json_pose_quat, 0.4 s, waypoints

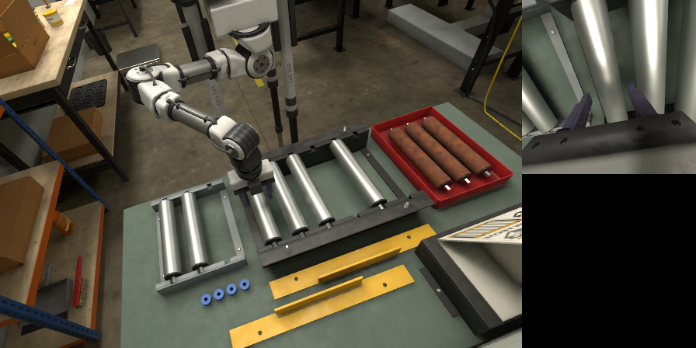R 661 -139 113, 0 0 -100, -1 100 0, 62. Base. Camera 1137 -170 768, -65 8 -76, 28 95 -15
{"arm": {"position": [0.661, -0.139, 0.113], "rotation": [0.000, -0.005, 1.000, 0.002], "gripper": 0.062}, "base": [0.000, 0.000, 0.000]}

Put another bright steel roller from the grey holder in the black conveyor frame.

{"arm": {"position": [0.654, -0.218, 0.166], "gripper": 0.067}}
